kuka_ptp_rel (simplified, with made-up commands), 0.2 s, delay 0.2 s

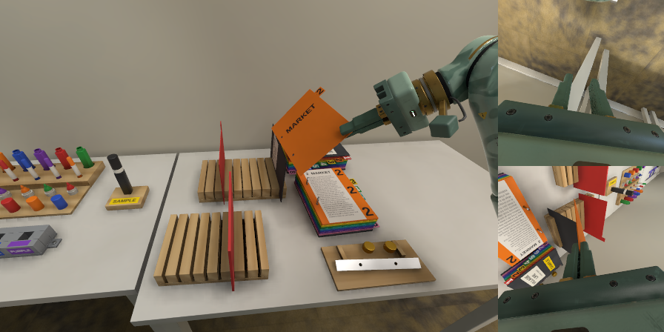R joints 54 50 -2 107 130 -118 83, 516 -300 1127, 44 62 -64, -5 74 68, 1. L joints -16 6 -13 119 38 -95 39, 294 149 662, 19 -22 -96, 8 97 -21, 28. Torso joints 287. Base. Head -12 37. Camera 171 -19 1336, 78 -17 -61, -21 -98 0

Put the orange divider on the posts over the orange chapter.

R: PTP_REL {A1 -9.31, A2 -3.64, A3 9.50, A4 -4.22, A5 4.38, A6 -0.32, A7 -6.85}
R: GRIP(0.0)
L: PTP_REL {A1 -0.01, A2 -0.01, A3 -0.01, A4 0.06, A5 -0.01, A6 -0.05, A7 0.03}
